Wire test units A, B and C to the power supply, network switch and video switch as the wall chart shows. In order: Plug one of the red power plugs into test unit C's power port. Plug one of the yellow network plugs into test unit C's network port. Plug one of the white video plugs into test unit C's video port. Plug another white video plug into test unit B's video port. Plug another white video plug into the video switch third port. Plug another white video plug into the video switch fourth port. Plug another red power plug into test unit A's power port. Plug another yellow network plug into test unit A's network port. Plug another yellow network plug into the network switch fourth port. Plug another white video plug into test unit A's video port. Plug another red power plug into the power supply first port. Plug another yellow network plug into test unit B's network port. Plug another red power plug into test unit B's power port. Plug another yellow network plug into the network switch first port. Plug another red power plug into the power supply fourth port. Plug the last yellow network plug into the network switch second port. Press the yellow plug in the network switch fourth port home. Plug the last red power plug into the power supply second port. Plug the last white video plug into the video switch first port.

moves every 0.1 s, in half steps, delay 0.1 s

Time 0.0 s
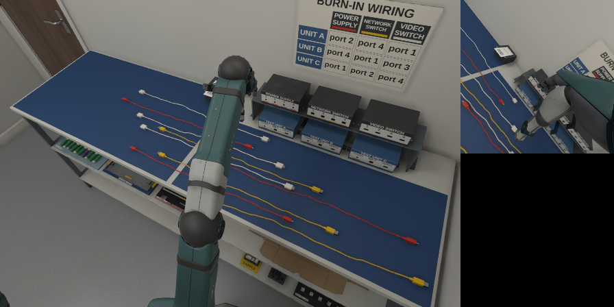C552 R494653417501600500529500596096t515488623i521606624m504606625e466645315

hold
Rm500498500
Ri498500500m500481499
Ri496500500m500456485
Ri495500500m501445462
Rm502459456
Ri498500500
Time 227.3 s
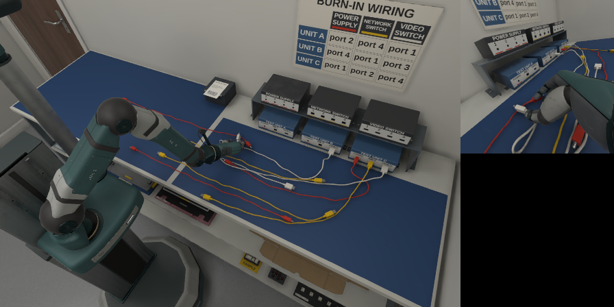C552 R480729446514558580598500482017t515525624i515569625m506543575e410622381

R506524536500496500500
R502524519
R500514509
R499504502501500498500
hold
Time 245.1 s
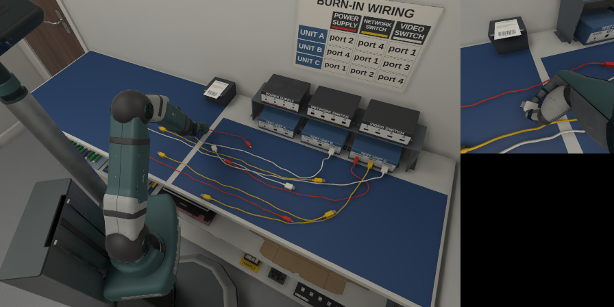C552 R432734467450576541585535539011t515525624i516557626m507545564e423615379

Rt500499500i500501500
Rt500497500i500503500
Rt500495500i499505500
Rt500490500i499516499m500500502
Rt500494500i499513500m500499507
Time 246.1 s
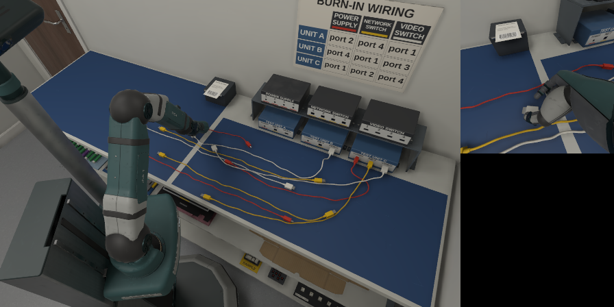C552 R432731467450576542585535539023t515520624i515573625m507544570e423614378

R517490444552504486500
R519510429563506482500
R517520433560506483500i500499500
R512520450545504488500
R504510476523502493500
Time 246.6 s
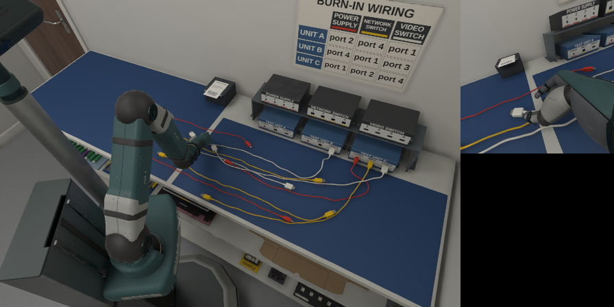C552 R438729453462553575590502544023t515521624i515573626m506543574e427618380

hold
hold
hold
R487506523500496500500
R474512548500492500500
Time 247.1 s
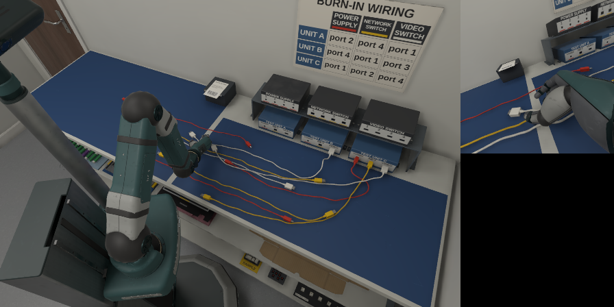C552 R437730454461551577589500545023t515521624i515573626m506543574e427620382

R470518552500492500500
R473522545500492500500
R482524529
R490522513
R496514505
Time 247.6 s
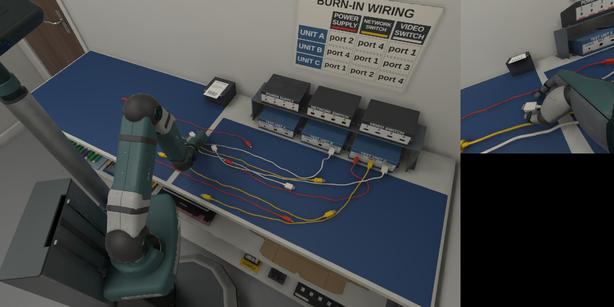C552 R431736465457551574587500550023t515521624i515573626m506543574e425626388

R499504502500500500500
Ri500499500
Rt499501500
Rt499505500i500494500
hold
Rt499505500
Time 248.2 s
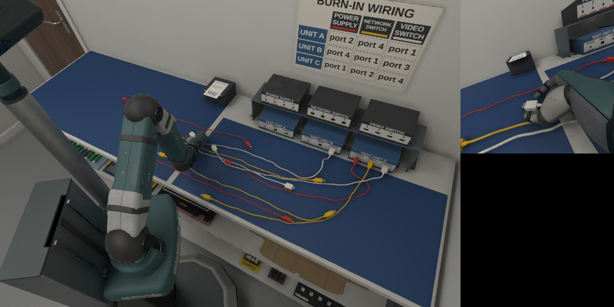C552 R430736465457551574586500550020t516522625i516571626m506543574e425627389

Rt499505500i500493500
Rt499505500
Rt499505499i500493499
Rt499505500i500491499
Rt499505499
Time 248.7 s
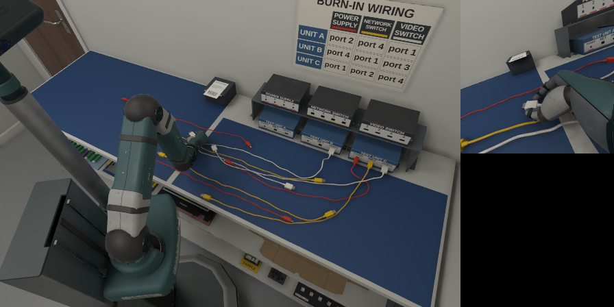C552 R430736465457551574586500550010t517529625i516564626m506543574e425627389

Rt499504500i500496500
Rt499507498i500491497
Rt500513496i502485495m501500497
Rt501519494i503479493
Rm500500497
Rm500500497
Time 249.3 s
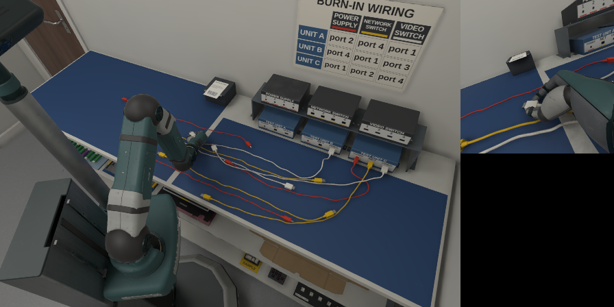C552 R430736465457551574586500550007t516531624i516561626m507543572e425627389

R499500497m500500497
R499484497m500500497
R501464498
R501456498t500513496i502486495m500500497
R500460500t500509498i501491497m500500497
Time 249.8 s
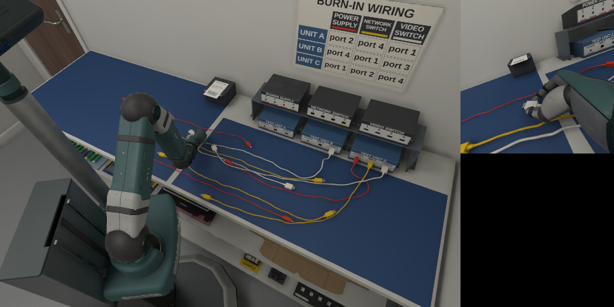C552 R430731465457551574587500550007t516530625i516561626m506544568e424624386

R499476502m500500497
Rm500501497
hold
hold
hold
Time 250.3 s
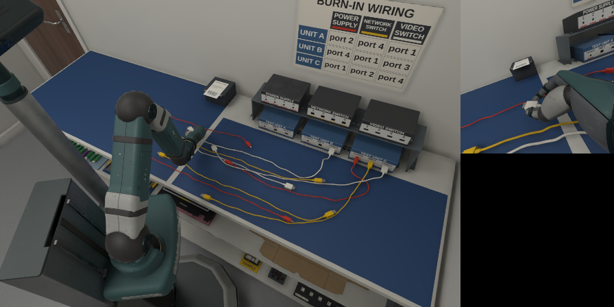C552 R430727465457551574586500550008t516530625i516561626m507545563e424619383

hold
R506468501
R516436507500504500500
R551434523500510500500
R587446540500514500500
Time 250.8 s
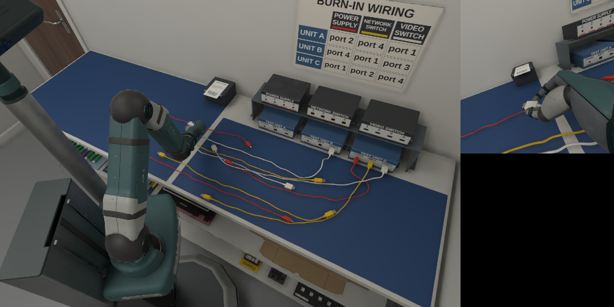C552 R436717467459551576588500547008t516530625i516561626m507545563e424613377

R611458537499518502500
R622466516499522502500t500511497
R625474486500522500500t501513496i502488496
R625482462500524500500t501515496i502487496
R622488448500524500500t501516495i502485495
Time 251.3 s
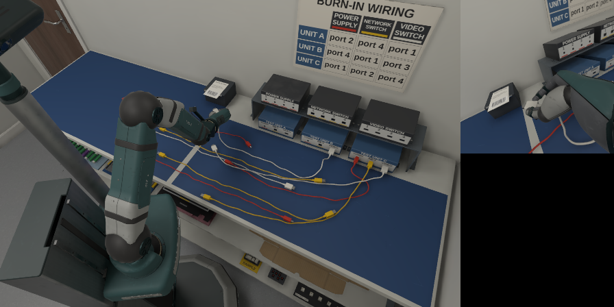C552 R464709471473551581595501531008t516530625i516561626m507545563e432612373

R621490441500524500500t501517494i503483494
R620490438500524500500t501519494i503482493
R620490440500524500500
R620492440500524500500
R620492440500524500500
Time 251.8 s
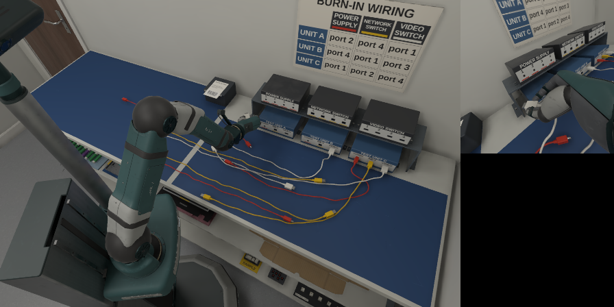C552 R500706454493551586600502507007t516531624i515561626m507545563e444610364

R622490439500524500500
R620490438500522500500
R620488440500522500500
R620490440500522500500
R620490438500522500500
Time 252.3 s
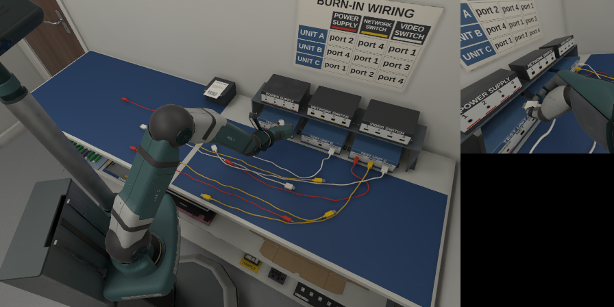C552 R529703440509551586599502488007t516531624i515561626m507545563e452612359

R620490438500520500500
R620490440500520500500
R620490440500520500500
R619490437500518500500
R619490437500518500500
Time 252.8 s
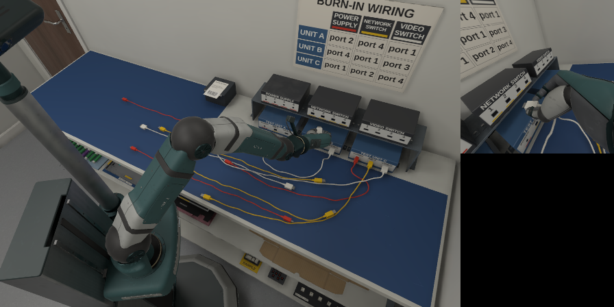C552 R562701425524551582595503470007t516530624i515561626m507545563e463617354

R620490440500516500500
R620490440500516500500
R620490438500516500500
R617490441500514500500
R608492450500512500500
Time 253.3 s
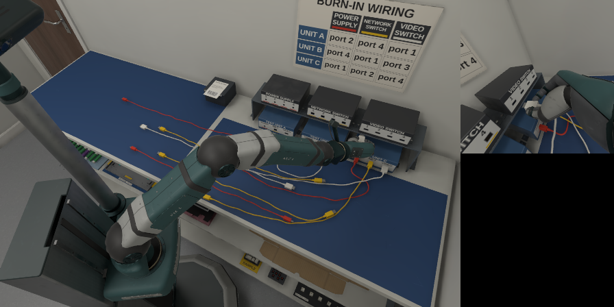C552 R595698409536552578590503456007t516530624i515561626m507545563e476629349

R595496464501510498500
R567506493501504498500
R537512519
R515508520
Rt501516495i503485495
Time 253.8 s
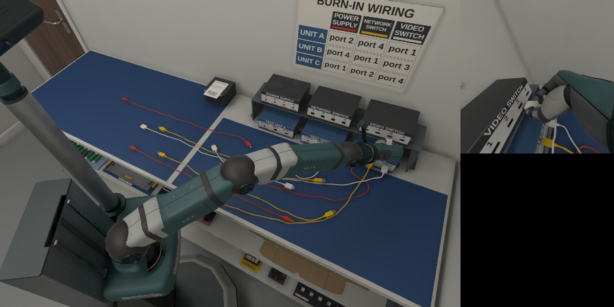C552 R613699407539552576588504452007t516530624i515561626m507545563e487648349

R500500500500500500500t501511497i502490497m500501499
R500500500t500509498i501491498
hold
R500500500501500498500
R502498501499500497500m500500501
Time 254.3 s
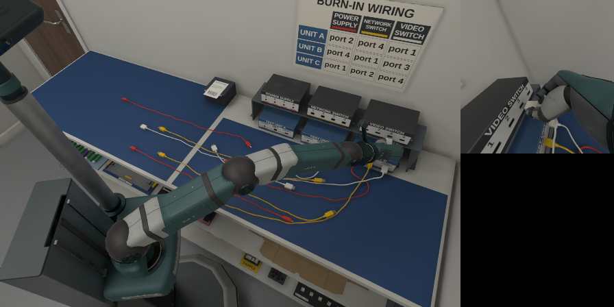C552 R613699407539552576588504452009t516530625i515561626m507546562e487650349

R503500503497498497500
R502500505
R500500504
R501500503
R503500503
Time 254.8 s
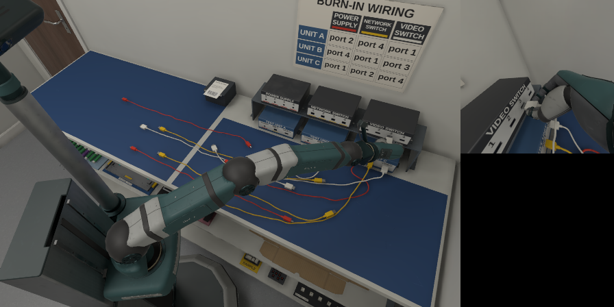C552 R614699408539552576588501453009t516530625i515561626m507545563e487651349

R504500506
R502500505
Rt502511497i502490497
R501500503t502513496i502488496
R501500503498500499500t502514496i502486495
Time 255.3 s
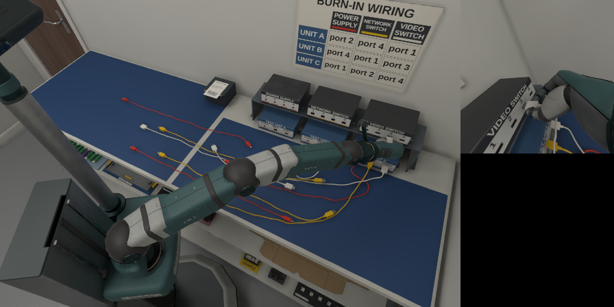C552 R614699409539552576588502453008t515530625i515561626m507545563e488652350

Rt502515496i503484495
R501500503500500500500t502517495i503483494
Rt503522493i504479492
R501500498t504528489i505472488
R500500496t504529488i505471487
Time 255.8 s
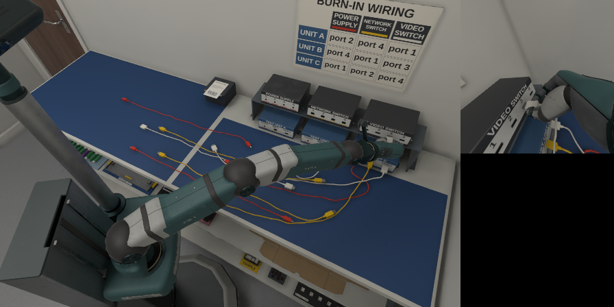C552 R614699409539552576589501454007t515531624i517561626m507546563e488653350

R501500498t503526490i504473489
R504500502t502519494i503481493m500500499
R504500506t502514496i503485495
R503500508t502517495i503482494
R503502508t503520493i504479492
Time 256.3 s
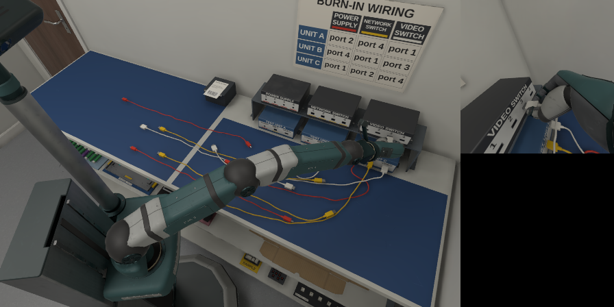C552 R615699409539552576589501454008t515531625i516561626m507546562e488653350

R504502511t503523492i504477491
R504502511t504526490i504474489
R501504512500498500500t505528489i504472487
R498502514t505529488i503470486
R493502515
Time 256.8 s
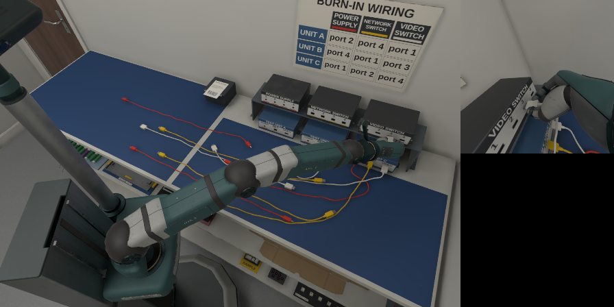C552 R615699410539552576589502454007t515532624i516561626m507545562e488655350

R491504516i506471487
R490504517500498500500
R494504519
Rt505526489
R495502520
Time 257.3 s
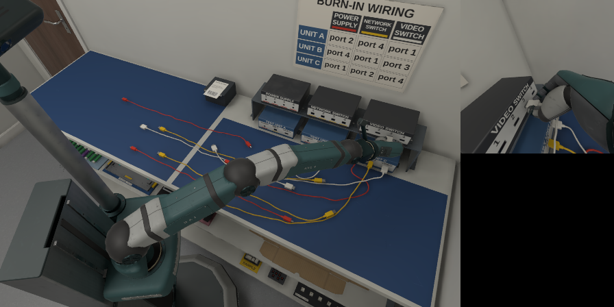C552 R614699410539552576589501454006t515534624i515563626m507545562e488653350

hold
hold
R493504521t505526489i507467485
R491504520500498500500t505527489i507466485
hold
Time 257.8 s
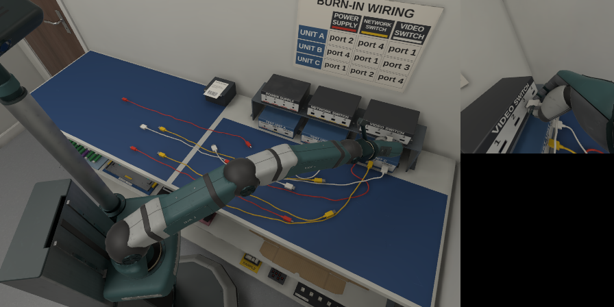C552 R614699410539551577589501454005t516534624i515563626m507545562e488653350

R494502524i507466484
R495502526
R494504528
R496504524
R495504522500498500500
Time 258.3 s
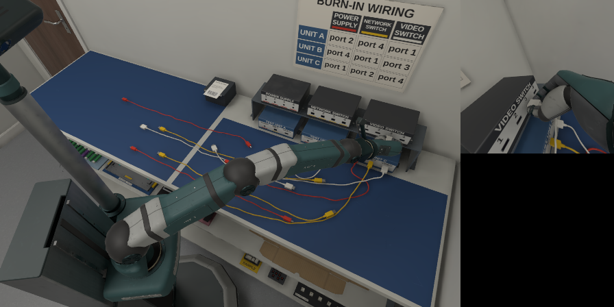C552 R614699411538551577589501455006t516534624i515564626m507545562e488653351

R492502523
hold
R493500516
R494500513
hold
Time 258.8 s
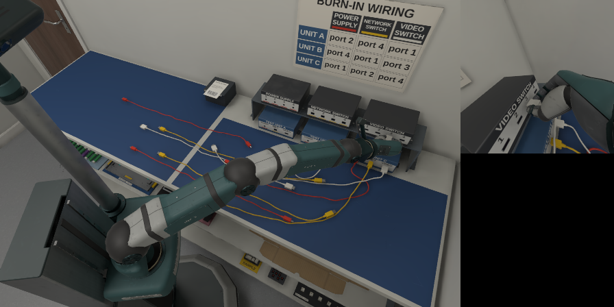C552 R614699412538551577589501455005t517534624i515564626m507545562e488654351

R494500513
hold
hold
R495500515
R497500516t502526489i507465484
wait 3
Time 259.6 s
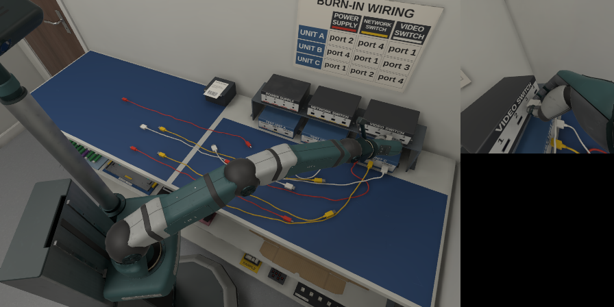C552 R614699412538551577589501455006t516534624i515564626m507545562e488654351

R499500508t501514495i503481494
R501500503500500500500t501500500i500499500
R501500503t500498500i500502500
Rt501497500i500504500
R499502502501500503500t500494500i500505499m500500502
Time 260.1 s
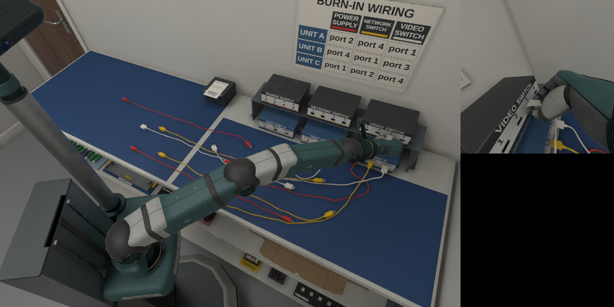C552 R614699412538551577589501455009t516532624i515566627m507545562e488654351

R497502497502502505500m500497504
R494502484506504507500i500501499m500499506
R492502479506506507500i500499500m500500506
R490500478505506504500i500498500m500500506
R489502480503504503500m500500502
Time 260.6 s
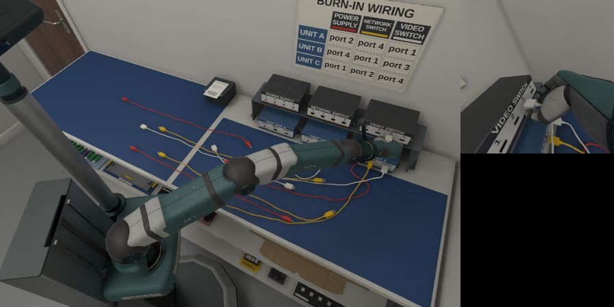C552 R613699409538551577588506452015t516526624i515569625m507544568e487651350

R492500488m500500502
Rm500500502
Rm500499503
Rm499500502
Rt499504500i500494500m499500502
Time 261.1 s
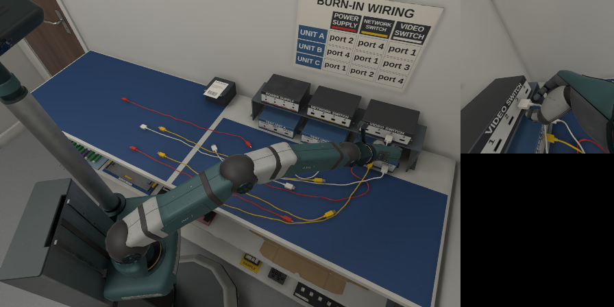C552 R612699406539550577587508451015t516526624i515568626m507543573e486647349

R499500502
Rt500504500i501494500
Rt500504500i501494500
Ri501494500
Rt500503500i500494500
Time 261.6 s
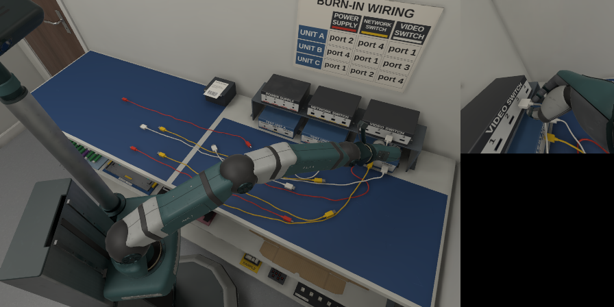C552 R612700407539550577587508451006t515531624i516560626m506543574e486647349

Rt500504500i501493499
Rt500504500i501493499
Rt500504500i500498499
Rt500504500
Rt500504499i501494498
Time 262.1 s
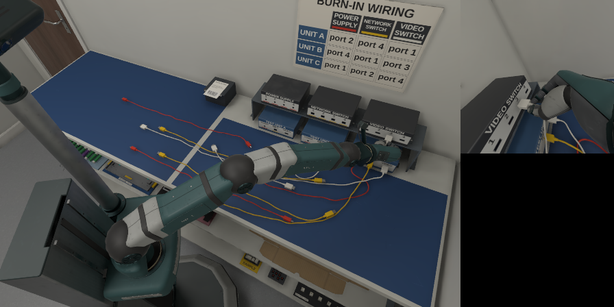C552 R612700407539550577587508451000t515536624i516555626m506543574e486647349

Rt501511496i502486495m500500497
Rt502517493i504479492
Rt502518493i504478491m501500497
Rm501500497
Rt502518493m500500497
Rm500500497
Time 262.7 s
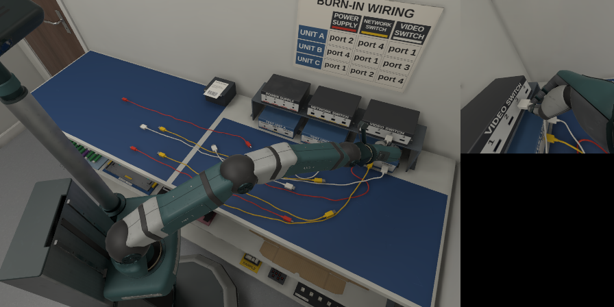C552 R612700406539550577587508451000t515537624i516554626m507543570e486648349

R499500502i504478491m500500497
R501500503
R501500507m500500497
R500500513
R499500517
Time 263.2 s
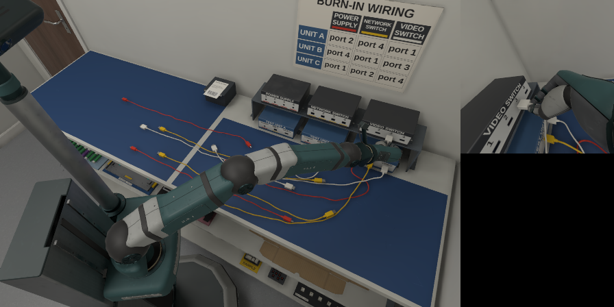C552 R612700406539550577586508451000t515538624i516553626m507543566e487648349

R500500520500498500500t502519493m500501498
R500502520
R499502522
R501500522
R501500522501498498500
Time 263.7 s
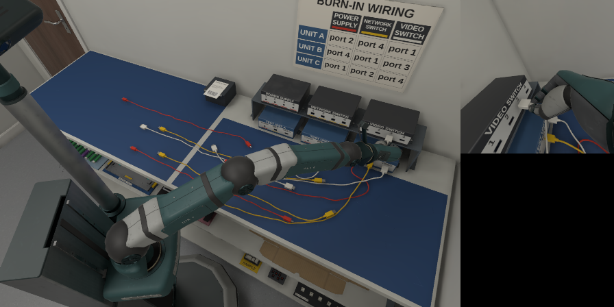C552 R612700407539551577587509451000t514539624i516554626m506544563e487649349

R503500521
hold
hold
hold
hold
R501500512500500500500t504516494i504480491
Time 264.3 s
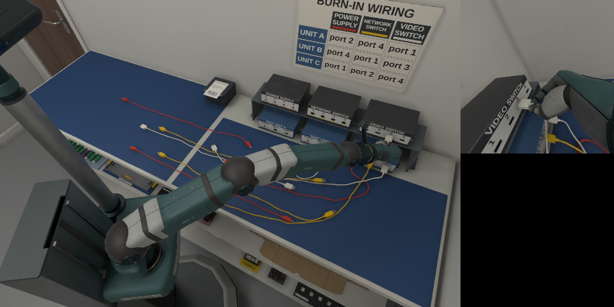C552 R612700407539550577587509451000t513539624i516554626m506544563e487650349

R502500501t503506498i502491496m500499504
R502500501t502496500i500504499m500499506
R500500500501500498500t501492501i499509499m500499509
R500498500t501492501i499509500
R500492496i499509500m500500505
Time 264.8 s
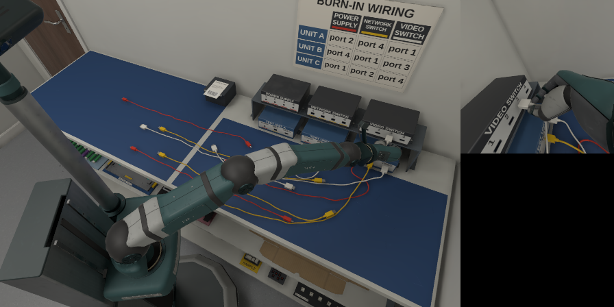C552 R612700407539550577587508451003t515533624i516559625m507543571e487649349

R493476486500502500500t500498500i499504500
R486460478i499500500
R478448466500504500500i500499500
R475446458499504502500
R475454462499504502500i500499500
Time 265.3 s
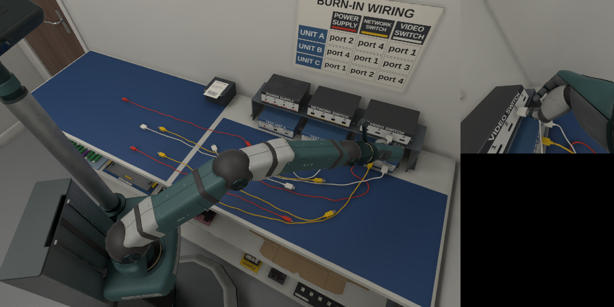C552 R609691400541550576585508449009t515530624i515564625m507543574e484639346

R479466473
R489482486
hold
R500500500500500500500
hold
R497500503t500494500i500506500
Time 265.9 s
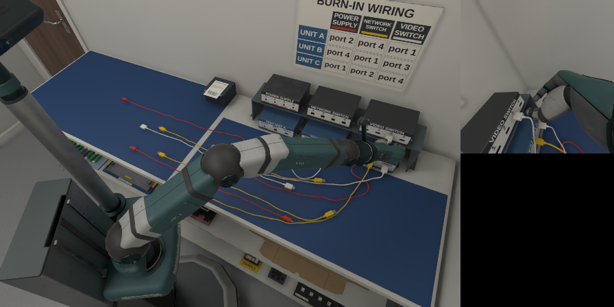C552 R606684395542550575584508447008t515530624i515563625m507543574e479629343

R472506518500496500500t500491500i500509500
R441512537500492500500
R408516557498486499500
R381520573498482499500
R366524582499480497500
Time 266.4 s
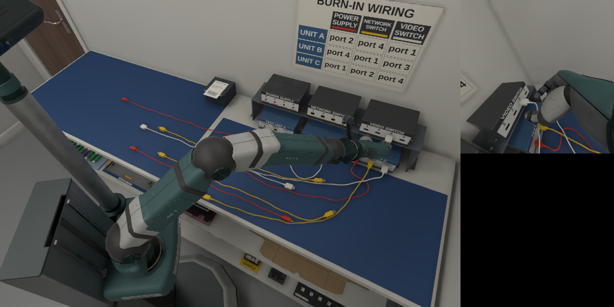C552 R593687403538550578587508452021t515522624i515572625m507543574e473623345

R358528585499478497500
R352528580498476499500
R348528574498476499500
R348528565498476499500
R347528556498476499500
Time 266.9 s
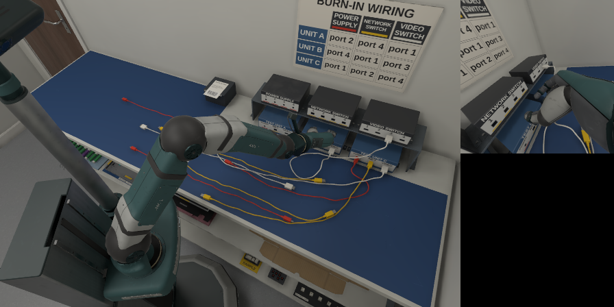C552 R555694423523551583595505470022t515521624i515572625m507543574e458611350

R350528546499476497500
R351526538501476498500
R351528529500476500500
R350528522500476500500
R352528512501476498500
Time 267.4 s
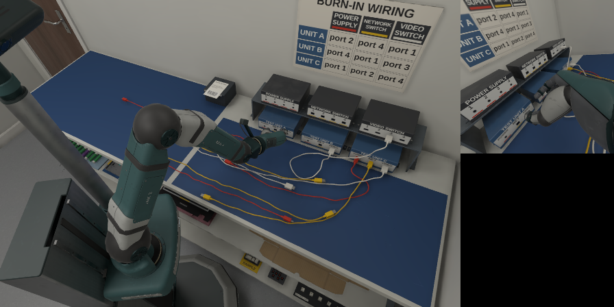C552 R514702433506551586600503491022t515521624i515572625m507543574e446605353

R356528503499476497500
R363528497499476497500
R370526496501478498500
R392520497500480500500
R418516498500484500500
